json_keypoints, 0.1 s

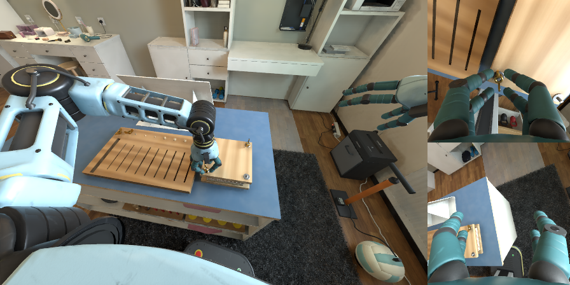R 554 -284 1092, 51 27 -82, -7 -93 -35, 112, tips 19 -66 131, 19 66 131, -19 66 131, -19 -66 131. L 374 127 884, -1 0 -100, 47 -88 0, 15, tips 18 16 131, 19 -16 131, -19 -16 131, -19 16 131. Base. Head 17 50. Camera 127 22 1331, 62 19 -76, 29 -96 0
{"right": {"points": [492.6, -316.5, 1189.6, 558.1, -222.2, 1115.0, 549.5, -345.1, 1068.4], "thumb": [18.6, -66.0, 130.9], "index": [18.6, 65.7, 130.9], "middle": [-18.6, 65.5, 130.9], "ring": [-18.6, -65.6, 130.9]}, "left": {"points": [374.8, 127.1, 1004.0, 382.5, 111.5, 884.0, 365.8, 142.5, 884.1], "thumb": [18.4, 15.6, 131.2], "index": [18.6, -15.9, 131.0], "middle": [-18.6, -15.9, 130.8], "ring": [-18.6, 16.2, 130.8]}, "base": [0.0, 0.0, 0.000], "head": [0.295, 0.866]}

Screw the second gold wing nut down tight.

{"right": {"points": [492.7, -316.6, 1189.4, 558.3, -222.4, 1114.9, 549.7, -345.3, 1068.3], "thumb": [18.6, -65.3, 131.4], "index": [18.6, 65.5, 131.4], "middle": [-18.6, 65.4, 131.4], "ring": [-18.6, -65.4, 131.4]}, "left": {"points": [375.1, 127.0, 992.8, 381.5, 115.7, 872.8, 367.5, 137.7, 872.8], "thumb": [18.4, 10.1, 129.2], "index": [18.6, -8.4, 128.5], "middle": [-18.6, -8.9, 128.3], "ring": [-18.6, 9.2, 128.3]}}
